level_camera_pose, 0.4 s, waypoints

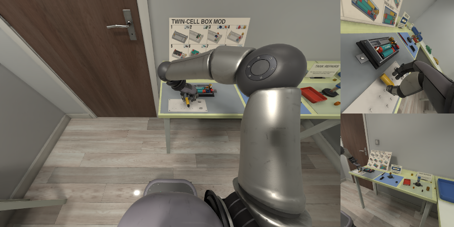R 89 422 387, 4 100 0, 99 -4 10, 26, tips 13 20 105, 20 59 106, 5 59 106, -8 34 55. Base. Camera 456, 0 82 58, 100 0 0
R522606347504600500599496510026t500500500i500500500m500500500r500500500 B500500500

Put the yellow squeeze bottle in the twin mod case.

R522610348504600500600496509025m500499500r500500499
